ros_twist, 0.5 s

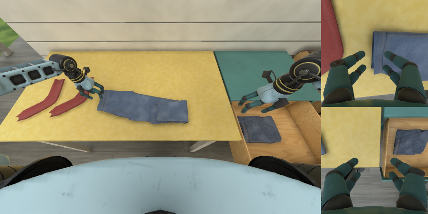R 345 -393 971, 0 0 -100, 0 -100 0, 69, tips 19 -43 131, 19 43 131, -19 42 131, -19 -42 131. L 484 362 860, 1 -10 -100, 0 -100 10, 41, tips 19 29 131, 19 -28 131, -19 -28 131, -19 28 131. Base. Head 0 62. Camera 117 0 1402, 47 0 -88, 0 -100 0

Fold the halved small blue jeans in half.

right_twist: {linear: {x: 0.000, y: 0.000, z: 0.000}, angular: {x: 0.00, y: 0.00, z: 0.00}}
right_gripper: {position: 0.070}
right_thumb: {thumb_x: 0.000, thumb_y: 0.000, thumb_z: 0.000}
right_index: {index_x: 0.000, index_y: 0.000, index_z: 0.000}
right_middle: {middle_x: 0.000, middle_y: 0.000, middle_z: 0.000}
right_ring: {ring_x: 0.000, ring_y: 0.000, ring_z: 0.000}
left_twist: {linear: {x: 0.002, y: -0.022, z: -0.040}, angular: {x: 0.00, y: 0.00, z: 0.00}}
left_gripper: {position: 0.038}
left_thumb: {thumb_x: 0.000, thumb_y: 0.002, thumb_z: 0.002}
left_index: {index_x: 0.000, index_y: -0.005, index_z: 0.003}
left_middle: {middle_x: 0.000, middle_y: -0.007, middle_z: 0.002}
left_ring: {ring_x: 0.000, ring_y: 0.006, ring_z: 0.002}
cmd_vel: {linear: {x: 0.000, y: 0.000}, angular: {z: 0.000}}
head: {pan: 0.00, tilt: 0.00}
